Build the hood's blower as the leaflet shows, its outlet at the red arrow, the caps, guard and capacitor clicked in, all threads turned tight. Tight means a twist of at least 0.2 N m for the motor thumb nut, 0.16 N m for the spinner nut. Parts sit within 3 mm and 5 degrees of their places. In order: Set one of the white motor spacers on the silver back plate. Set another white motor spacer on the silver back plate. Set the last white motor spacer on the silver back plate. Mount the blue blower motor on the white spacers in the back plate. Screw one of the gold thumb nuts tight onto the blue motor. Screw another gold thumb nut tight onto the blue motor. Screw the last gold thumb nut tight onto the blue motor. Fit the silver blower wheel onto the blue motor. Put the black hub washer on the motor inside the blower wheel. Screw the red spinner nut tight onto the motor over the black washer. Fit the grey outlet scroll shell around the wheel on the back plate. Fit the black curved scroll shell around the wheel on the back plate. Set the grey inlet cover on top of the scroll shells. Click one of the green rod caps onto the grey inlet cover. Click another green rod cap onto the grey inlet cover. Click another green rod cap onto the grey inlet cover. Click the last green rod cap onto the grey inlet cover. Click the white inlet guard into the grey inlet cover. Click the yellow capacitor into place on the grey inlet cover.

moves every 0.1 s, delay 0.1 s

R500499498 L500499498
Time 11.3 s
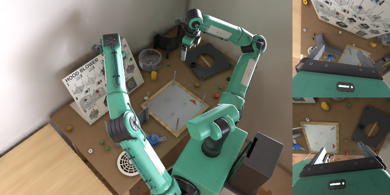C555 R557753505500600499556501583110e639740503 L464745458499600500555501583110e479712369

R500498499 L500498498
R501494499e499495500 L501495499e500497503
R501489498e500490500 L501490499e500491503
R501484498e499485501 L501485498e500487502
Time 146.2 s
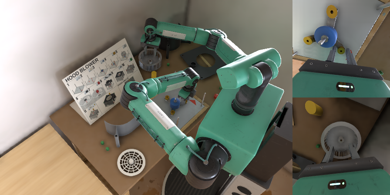C555 R508799548500600500405500531049e598754529 L555810466499600500553501585033e487724411

L500500499500446500500
L501499499500450500467
L501499499501469500500
L500499499501489500500
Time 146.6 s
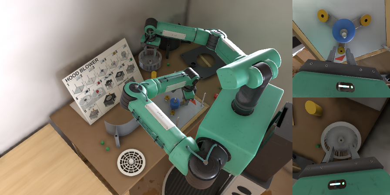C555 R508799548500600500405500531049e598755529 L555811466499600500476500597033e487724411

hold
L500500498500504500500
L500500498500522500500e501497501
L500500498500541500500
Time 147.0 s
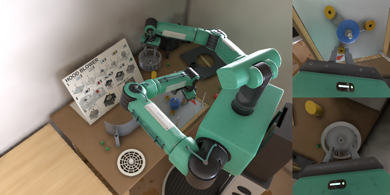C555 R508799548500600500405500531049e598754529 L555810466499600500468500595024e486725411

L500500499500550500500
L500499499500552500500e500500500
L500499499501552500500
L500499499501552500500
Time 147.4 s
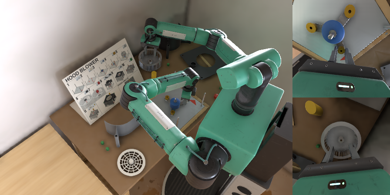C555 R508799548500600500405500531049e598754529 L555811466499600500536500593024e487724411

L500499499500552500500e499499500
L500499499500551500500
L500499499501551500500e500499500
L500499499501552499500
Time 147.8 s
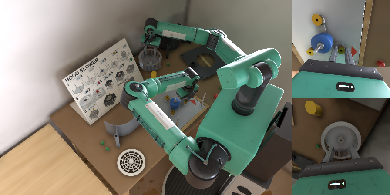C555 R508799548500600500405500531049e598754529 L555811466499600500591501541024e487723411

L500499499500552500500
L501499499500551500500e500500501
L501499499500551500500
L501499499500551500500e501500501
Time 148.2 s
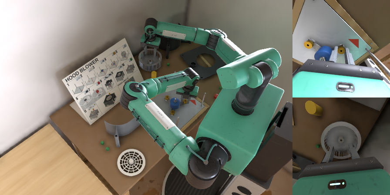C555 R508799548500600500405500531049e598754529 L555811466499600500593501464024e487723411

L501499499500551499500
L501499499500552500500e499500500
L501499499500552500500
L501499499500552499500e499500500
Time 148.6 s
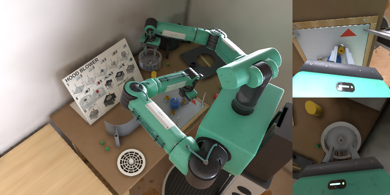C555 R508799548500600500405500531049e598754529 L555811466499600500541501409024e487723412

L501499499500551499500
L501499499500551500500
L501499498500551500500e500500500
L501499498500552500500
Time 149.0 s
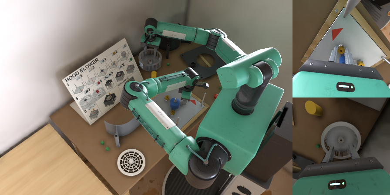C555 R508799548500600500405500531049e598754529 L555811466499600500465500406024e487723412

L501499498500552500500
Re497501500 L501499498500551499500e500500500
L501499498500551499500
L501499498500551500500
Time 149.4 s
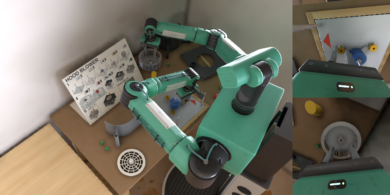C555 R508799548500600500405500531049e598754529 L555811466499600500409499459024e487722412

L501499498500552500500e499501499
L501499498500548499500
L501499498500530499500
hold
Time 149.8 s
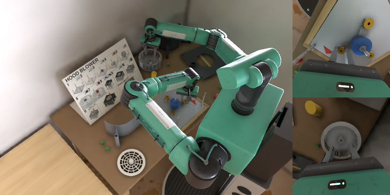C555 R508799548500600500405500531049e598754529 L555811466499600500405499533024e487722412

hold
hold
L500499498500500500510
hold
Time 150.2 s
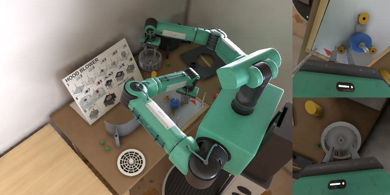C555 R508799548500600500405500531049e598754529 L555811466499600500409499542032e487723412

hold
L500499499500499499500
L500499499500487499500e500500500
L500499499500466500500
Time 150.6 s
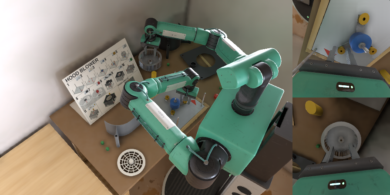C555 R508799548500600500405500531049e598754529 L555811465499600500408500539034e487723412

L501499499500452501500
L501499499500448500500e500502500
L500499499500447500500
Re498500500 L500499499500447500500e500500500
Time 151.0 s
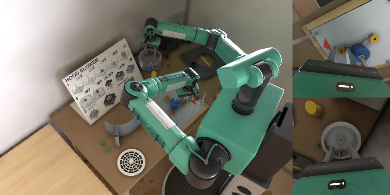C555 R508799548500600500405500531049e598754529 L555811466499600500408499460034e487723412

L500499499500447500500
L500499499500447501500
L500499498500447501500e500500500
Re496504498 L501500498500447500500
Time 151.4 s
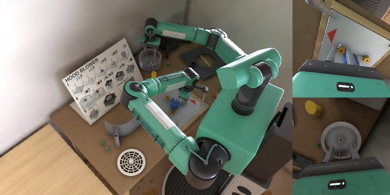C555 R508799548500600500405500531049e598753529 L555811466499600500465500406034e487723412

L501500499500447500500
L500499499500447500500e499502500
L500499499500447500500
L500499498500447500500e500500501
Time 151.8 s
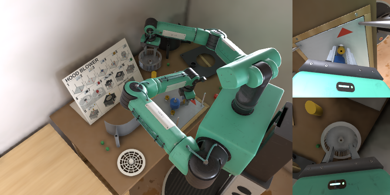C555 R508799548500600500405500531049e598754529 L555811466499600500544501410034e487723411

L500499499500447500500
L500499499500447500500e501502501
L500499499500448500500
L501499498500448500500e500502501
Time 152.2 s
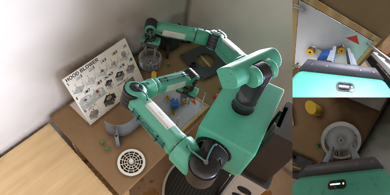C555 R508799548500600500405500531049e598754529 L555811466499600500591501460034e487723411

L501499498500447500500
L500500499500447500500e500501501
L500500499500447500500
L500499499500447500500
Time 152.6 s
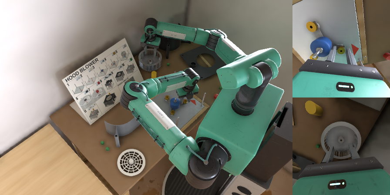C555 R508799548500600500405500531049e598755529 L555811466499600500592501538034e487723411

L500499499500447500500e499501500
L500499498500447500500
L501499498500447500500
L501499499500447500500e500502500
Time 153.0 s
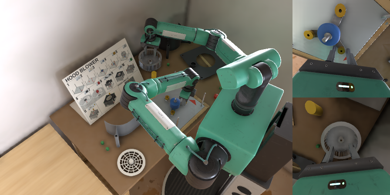C555 R508799548500600500405500531049e598755529 L555811465499600500537501593034e487724411

L500499499500459500466
L500499499501480500500
hold
hold
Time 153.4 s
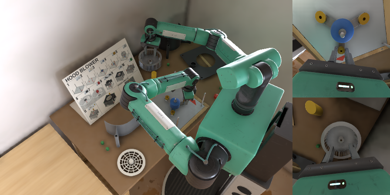C555 R508799548500600500405500531049e598755529 L555811466499600500489500599024e487724411

L501500499500512500500
L501500499500533500500
L501500499500547500500e501498501
L501500499500551500500
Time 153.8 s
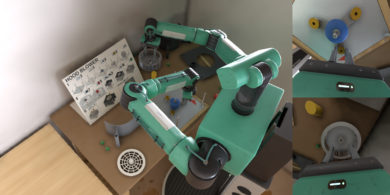C555 R508799548500600500405500531049e598755529 L555811466499600500521500598024e487724411

L501500498500552500500
L501500498500552500500e500501500
L501499498500552499500
L501499498500552499500e499500500
